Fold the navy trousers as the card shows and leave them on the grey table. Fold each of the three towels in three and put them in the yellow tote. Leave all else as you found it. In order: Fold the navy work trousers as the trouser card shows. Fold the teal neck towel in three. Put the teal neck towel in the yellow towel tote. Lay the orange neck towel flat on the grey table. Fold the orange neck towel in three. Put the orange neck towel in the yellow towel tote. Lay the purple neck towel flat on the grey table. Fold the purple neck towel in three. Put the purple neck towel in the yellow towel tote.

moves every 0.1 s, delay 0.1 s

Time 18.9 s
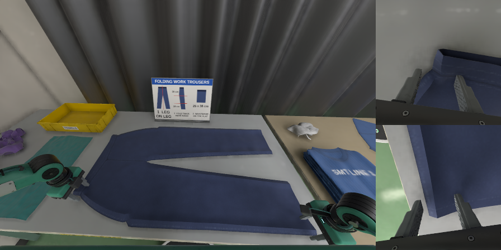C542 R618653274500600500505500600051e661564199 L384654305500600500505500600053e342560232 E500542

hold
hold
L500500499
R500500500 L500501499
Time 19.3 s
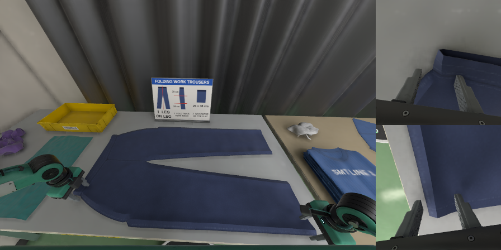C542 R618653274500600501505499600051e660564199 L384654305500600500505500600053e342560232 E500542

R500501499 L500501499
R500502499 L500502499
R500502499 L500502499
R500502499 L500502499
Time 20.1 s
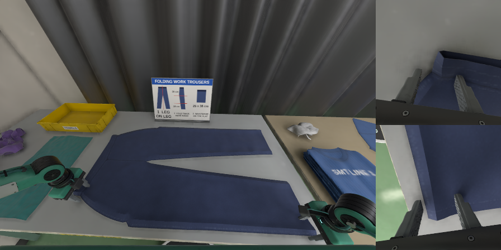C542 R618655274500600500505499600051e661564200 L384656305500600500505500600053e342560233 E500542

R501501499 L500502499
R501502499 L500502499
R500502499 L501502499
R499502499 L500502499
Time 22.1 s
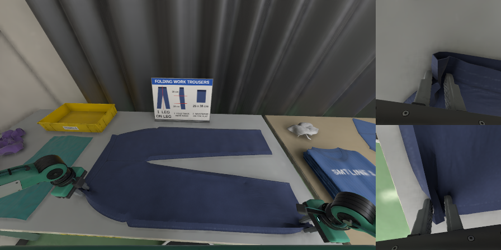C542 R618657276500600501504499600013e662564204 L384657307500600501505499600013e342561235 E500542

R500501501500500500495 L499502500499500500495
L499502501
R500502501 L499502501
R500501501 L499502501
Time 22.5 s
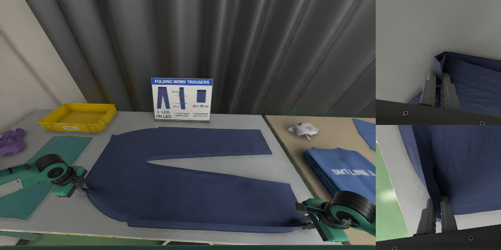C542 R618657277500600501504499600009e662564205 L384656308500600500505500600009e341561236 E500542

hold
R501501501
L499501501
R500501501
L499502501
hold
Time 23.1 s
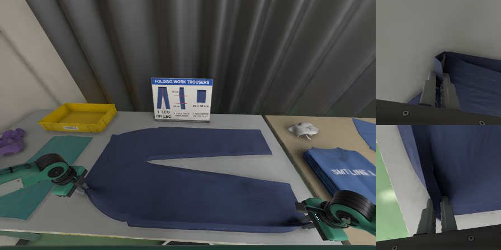C542 R618657277500600501504499600009e662564205 L384656308500600500505500600008e342561236 E500542

hold
R501499502 L499500501
R501496503e501495506 L499499502
R500493504e502492507 L499497503
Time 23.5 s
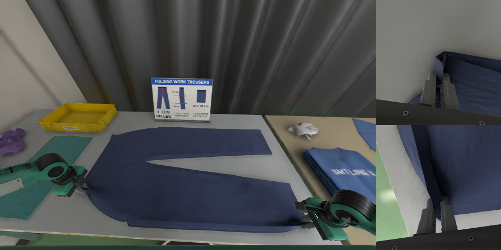C542 R618656278500600501504499600009e663563206 L384656308500600499505501600008e341561236 E500542

R499489505 L499494504
R500484507499500500500 L499490505501499501495
R501481509 L499488505
R501479512 L500487506
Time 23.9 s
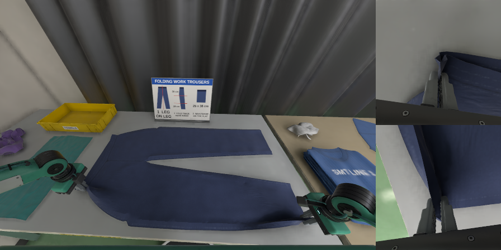C542 R618649281500600499504501600009e663561207 L384652310499600500504500600003e342561236 E500542

R501478514 L500486508
R501477516 L500485509
R501477517 L500485509
R501478517 L500486509
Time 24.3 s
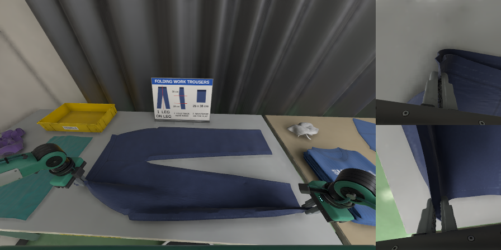C542 R618639289500600500504500600009e664562211 L384646314500600500504500600003e342561237 E500542

R501478517 L500486509
R501478518 L500486510
R501478519 L500485510
R501479519 L500486510
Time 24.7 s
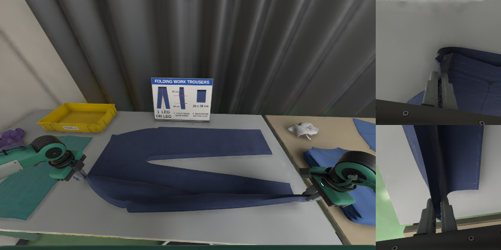C542 R619630296500600499504501600009e665562217 L384641318500600500504500600003e342561240 E500542

R501479518 L500487510
R501479518 L500486510
R501479519 L500486510
R502479519 L500486511
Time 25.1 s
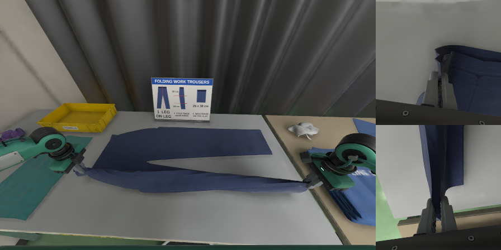C542 R619620305500600500504500600009e666561225 L384634324499600500504500600003e342561243 E500542

R502479520 L500487511
R501480520 L501487510
R501481520 L500487511
R501480520 L500487511
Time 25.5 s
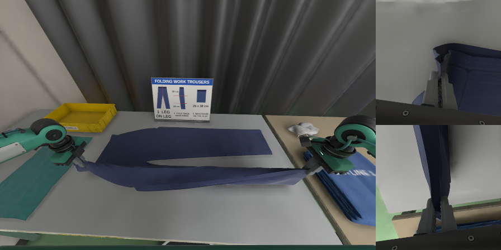C542 R620612314500600499504501600008e667560233 L385629329500600500504500600003e342562246 E500542

R501481519 L500488510
R501483518 L500489510
R502485516 L500490509
R501487513 L501491507
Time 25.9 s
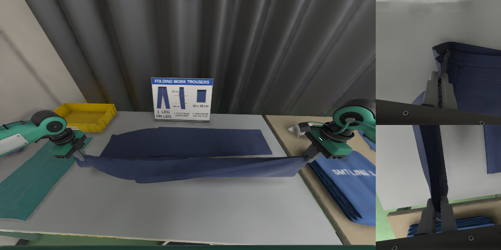C542 R620606321500600499504501600008e666558241 L385625333500600500504500600003e343562250 E500542

R501490510 L500493505
R501493506 L499495503
R501495504 L499497502
hold
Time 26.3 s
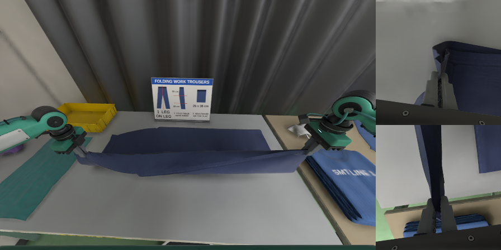C542 R620603325500600499504501600008e666557245 L385623335500600500504500600003e343562252 E500542

hold
R500499499 L500499499
hold
hold
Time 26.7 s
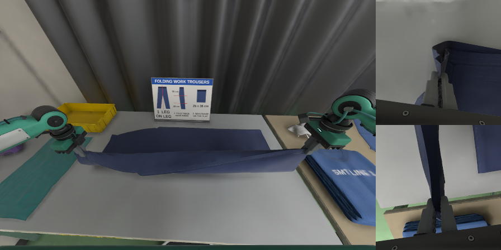C542 R620603325500600500504500600008e666557245 L385623335500600500504500600003e343562252 E500542

L500499499
hold
hold
hold
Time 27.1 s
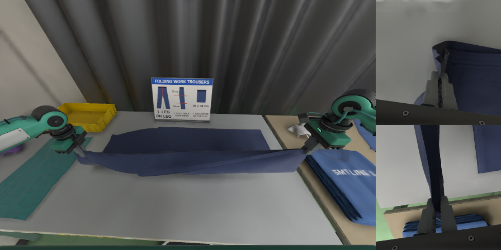C542 R620603325500600500504500600008e666557245 L385623335500600500504500600003e343562252 E500542

hold
hold
B504500500
B515499500
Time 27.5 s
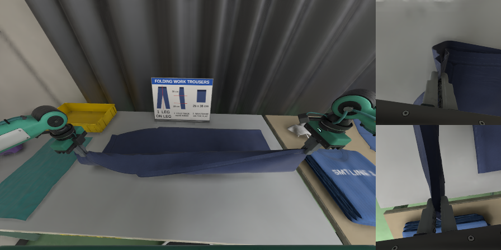C542 R620602325500600500504500600008e666557245 L385623335500600500504500600003e343562252 E500542

R500499500500501500500 B529499500
R501501504 B541499500
B548499500
R500500501 B549498500
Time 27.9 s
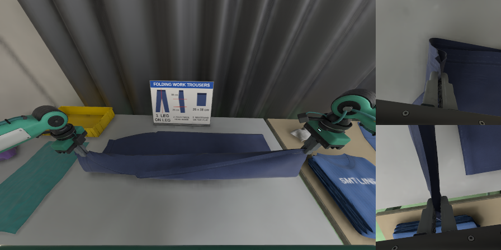C542 R620603325500600500505500600008e666557246 L385623335500600500504500600003e343562252 E500542

B543498500
B532499500
B517500500
hold
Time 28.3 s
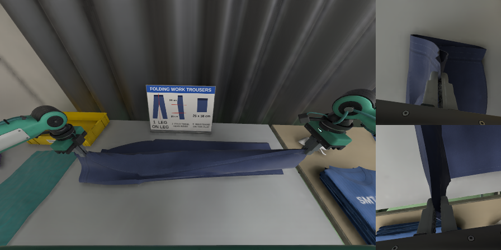C542 R620603324500600499505501600008e666557242 L385623334499600500504500600003e343562249 E500542

hold
hold
hold
hold
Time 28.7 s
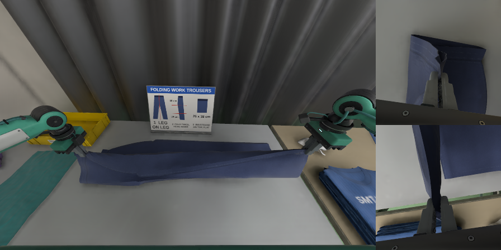C542 R620603325500600500505500600008e666557245 L385623335500600500504500600003e343562252 E500542

hold
hold
R500499498 L500499498
R500499499 L500499499
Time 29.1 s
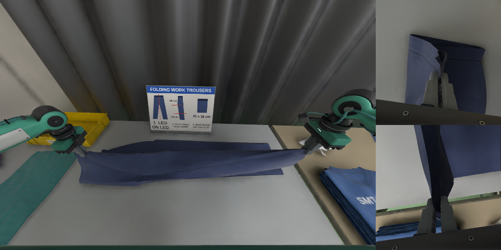C542 R620603325500600500505500600008e666557245 L385623335500600500504500600003e343562252 E500542

hold
hold
hold
hold
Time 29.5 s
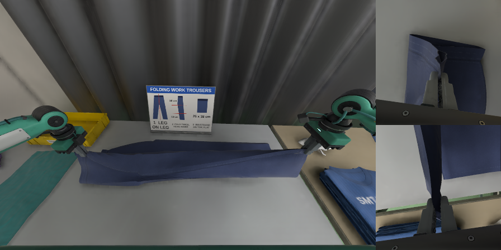C542 R620603325500600500505500600008e666557245 L385623335500600500504500600003e343562252 E500542

hold
hold
hold
R500500501 L500500500
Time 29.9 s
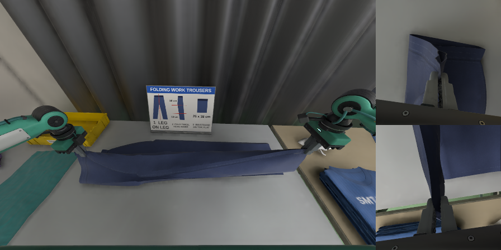C542 R620603325500600500505500600008e666557245 L385623335500600500504500600003e343562252 E500542

R500501503499500500500 L500500501499500500500
R501502506498500500500 L500501503498500500500
R501504509498500500500 L500502505498500500500
R501506512497500500500 L500503506497500500500
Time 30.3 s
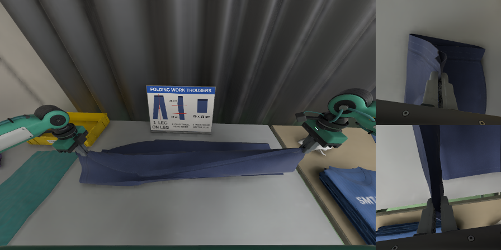C542 R620604328499600497505503600008e666557249 L385624336500600498504502600003e344563255 E500542

R501507515496500500500 L500504506496500500500
R501509518496500500500 L500506508495500501500
R501510520495500500500 L501507510495500501500
R501512521495500500500 L501507510494500500500
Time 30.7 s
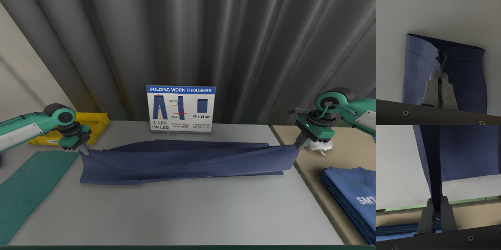C542 R621608336499600490505510599008e663556259 L385627340499600491504509599003e346564262 E500542

R501512520495500500500 L501507510494500500500
R501512519495500500500 L500507509494500501500
R501513519495499500500 L500507509495500501500
R502514519495499500500 L501507509495500500500
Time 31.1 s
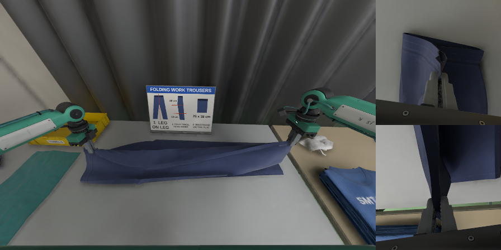C542 R621615346499598481504519598008e660557270 L386631345499598481504519598003e349566270 E500542

R502514518495500500500 L501507509494500500500
R501515518495500500500e487500526 L500508508494500500500
R500515517495500499500 L501509508495500500500
R500515517495500499500 L500509508495500501500
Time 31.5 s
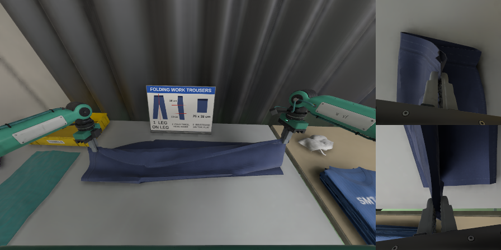C542 R621621353499597474504526596008e654557281 L386634349500596473504527596003e353568277 E500542

R501516516495500500500 L500509507495500501500
R501517515496500500500 L500509507495500500500
R501518515496500500500 L501509507495500500500
R501518515495500500500 L500509507495500501500
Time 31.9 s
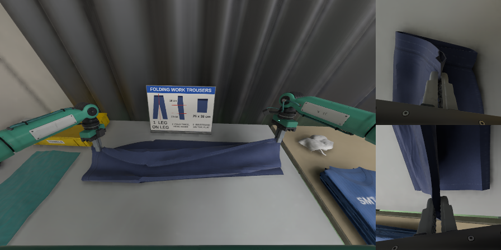C542 R622629360499594467504533594008e648560290 L386639352499594466504534594003e357571284 E500542

R501519514495500500500 L501510508495501501500
R501519514495500500500 L500510507495500500500
R501520513495500500500 L500510506495500500500
R500520513495500500500 L501511506495500500500e514503517
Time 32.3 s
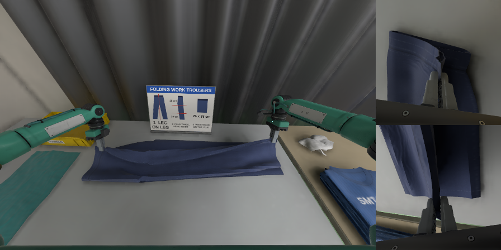C542 R622639367498591458504542591008e640565300 L386644356499591458504542591003e362574290 E500542

R500520512496500500500 L501511506495500501500e515505517
R500519510496500500500 L500509506496500501500e514507515
R501516508496500500500 L501508504496500500500e513506513
R500513506497499500500 L501506503497500500500
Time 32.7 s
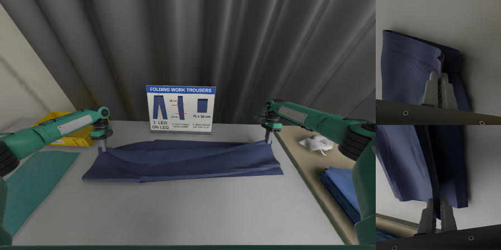C542 R622647372498588452504548588008e631571308 L387649358499588452503548588003e367576296 E500542

R500509504498499500500 L500504502
R500507502 L500503501499500500500
R500504502 L500501500499500500500
L500500499
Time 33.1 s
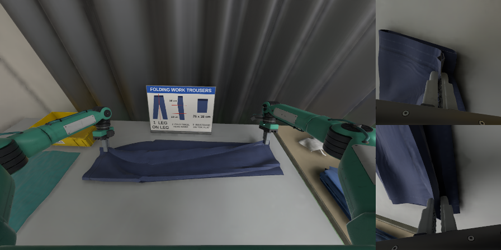C542 R622650373498587450503550587008e626574311 L387650359499587451503549587003e369577298 E500542

hold
L500499499
hold
R500499498
R500499495
R500499492
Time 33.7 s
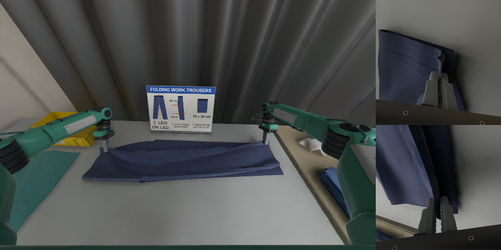C542 R622650373498587451503549587008e627574311 L387650359498587451503550587003e369577298 E500542

R500499491
R500499491499501500512 L500499499500500500517
hold
R500499497500500500500
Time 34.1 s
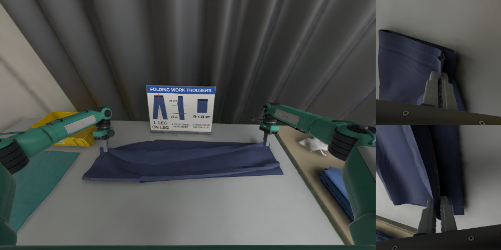C542 R622650370498587450504550587020e630573309 L387650359498587451503549587019e369577298 E500542

hold
R500499499500500500520 L500499499500500500520
hold
hold
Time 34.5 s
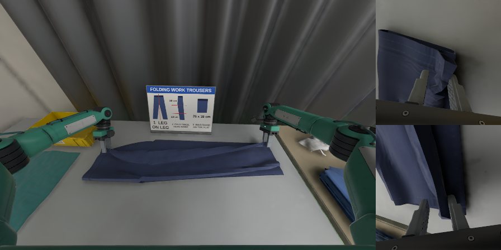C542 R622650370498587450504550587040e630573309 L387650359498587450503550587040e369577299 E500542

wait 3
R500498499 L501498499
R500494501 L500494501
R500490504 L500490504
R500483507 L500483507
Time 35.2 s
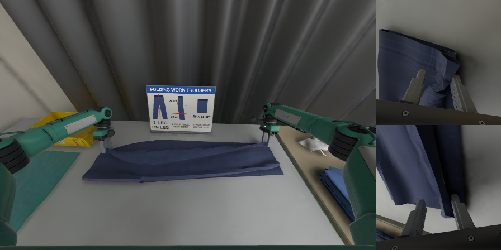C542 R622648371498587450504550587040e629573310 L387648360499587450503550587040e369576299 E500542

R499478508501500500503 L501478508500500500503
R499477506504500500500 L501477506503500500503
R499478502507500499503 L502478503507500500500
R497479499509500499500 L504478500510500499500
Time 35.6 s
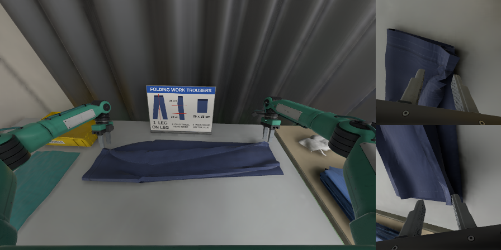C542 R622640374498588453504547588046e631568308 L387640363499588453503547588043e368573298 E500542

R495479498511500499503 L506479500511500499505
R493481497512500499500 L508481500512500499500
R491483496511500500500 L511483499512500499500
R490485493510500500500 L512485497511500499500
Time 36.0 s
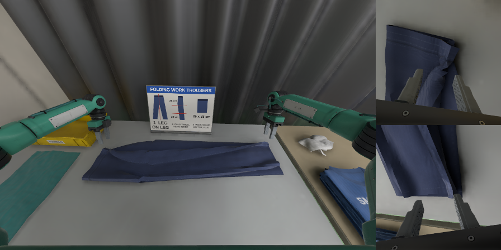C542 R619632374500595468505532595049e640562300 L390632364499595469504531595048e362569291 E500542

R489486490510500500504 L512486497510500499504e492491491
R491490490508500500500e512492486 L510490497507500500500e494492492
R495494493505500500500 L507493497505500500500e497497496
R497497497 L503497498e499501498
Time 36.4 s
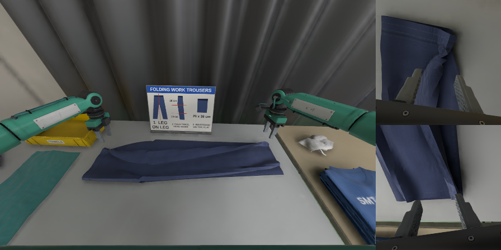C542 R615627371500598481504519598053e646559294 L394627363500598481504519598052e358566288 E500542

hold
R499499499500500500500
hold
L501499498
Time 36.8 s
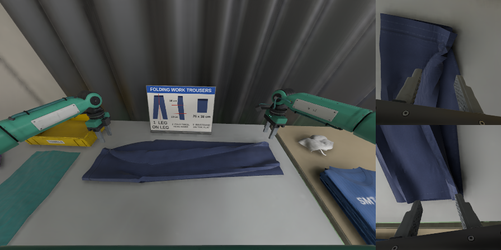C542 R615627370500598482505518598053e646559293 L395627363500598482504518598052e358567287 E500542

R501500496501500500500 L505500497
R501501493 L511501495501500500500
R502503489502500500500 L520503492502500500500
R503504484503500500497 L527504489503500500497
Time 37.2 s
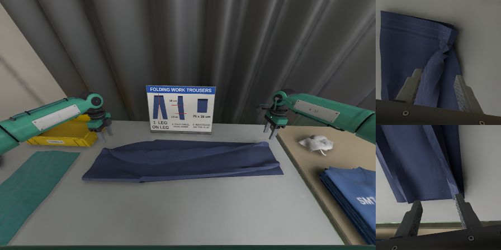C542 R615627368500599483505517598053e648559291 L398627362500599483504517598052e358567287 E500542

R504505480503500500500 L534505486503500500500
R505505478503500500500 L538506485503500500500
R504506478503500500500 L539507485503500499500
R504506478503500500500 L539507485503500499500e506504508
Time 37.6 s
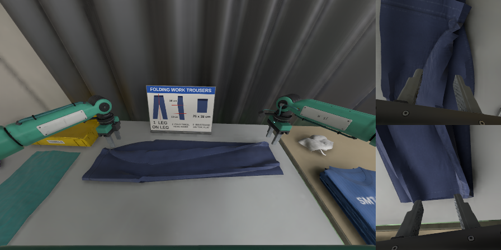C542 R617630359501599488505512599050e654560282 L415631356500599488504512599049e359570288 E500542

R504506478503500500500 L538506485503500500500e507502510
R504505478503500501500 L539506485503500500500
R504505479503500501500 L539506484503500499500
R503505479504500500497 L539506484504500499497
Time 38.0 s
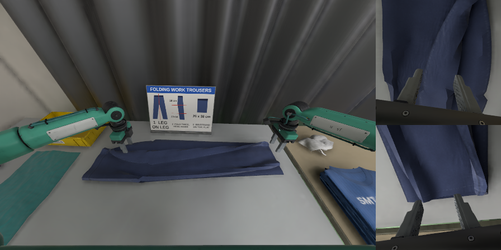C542 R619633350500600493504507600050e659561272 L432634349500600493504507600049e362571292 E500542

R503506478504500500500 L538507485504500500500
R504506478503500500500 L538507485503500500500
R504505480503500500500 L535506486503500500500
R502503483 L530505488e514503515
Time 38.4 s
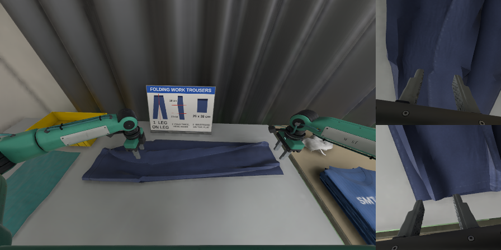C542 R620636341500600499504501600047e662561262 L449637344500600498504502600046e368575299 E500542

R501502487502500500500 L521503491501500499500e511502511
R501501492 L513501495501500499500
R500500495 L505501497
R499499498
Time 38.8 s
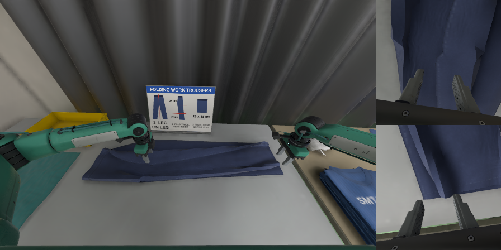C542 R621637338500600500504500600047e663561258 L455638341500600500504500600046e371576302 E500542

hold
hold
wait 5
R499502500 L499502502
R498507501 L500506505501500500496
